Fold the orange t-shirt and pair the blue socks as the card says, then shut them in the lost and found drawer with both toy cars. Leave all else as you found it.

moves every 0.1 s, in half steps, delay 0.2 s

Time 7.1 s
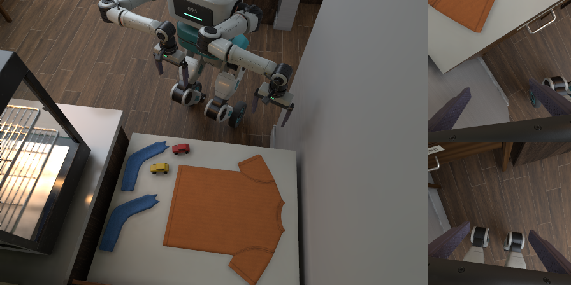C561 R453757476500600500413500549128e390697517 L560757422500600500413500549128e495687460

hold
Le505476505
Le514442512
Le524422518
Le531418521
Le539422522
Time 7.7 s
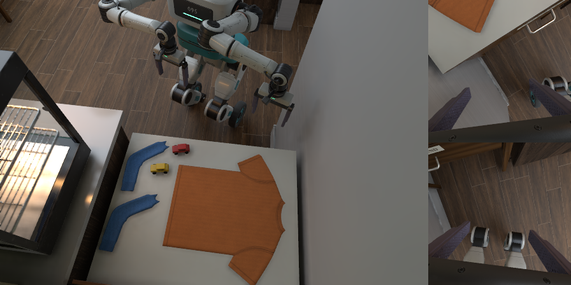C561 R453757476500600500413500549128e390697517 L560758422500600500413500549128e498676462

Le545428521
Le549432522
Le555438521
Le559444522
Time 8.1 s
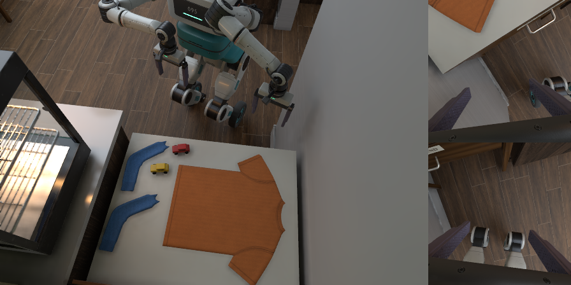C561 R453757476500600500413500549128e390697517 L560758422500600500413500549128e505664466

Le561450522
Le564456520
Le550468516
hold
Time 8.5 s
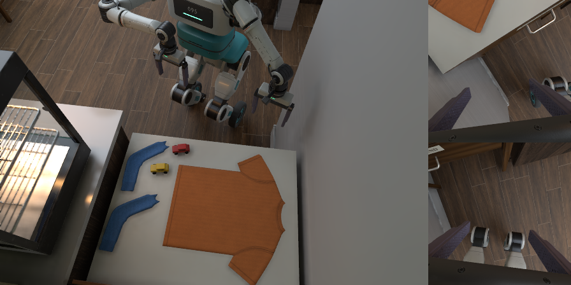C561 R453757476500600500413500549128e390697517 L560758422500600500413500549128e517651470

hold
R494498487498500502492 L479498503500500500492
R488496472496500501477 L457496505500500500477
R483494457495500503500 L436494508e460496524
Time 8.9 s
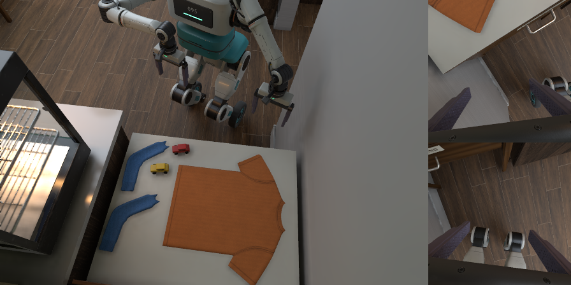C561 R453757475499600499413500549128e390697516 L558757422500600500413500549128e522647473

R478494448493500505463 L422492510502500500463e453498529
R476492444491500505500 L416490509e448500532
R477492442491500505480 L414492509500500500486e448502534
R477492442491500505500 L413492511
